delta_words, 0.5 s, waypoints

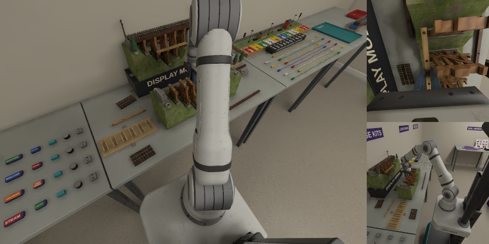R 50 544 688, -1 100 0, 55 0 -84, 11. Base. Head -27 53. Camera 676, 0 80 60, 100 0 0

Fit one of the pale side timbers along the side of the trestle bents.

R down 5 tipaway 0 close 4
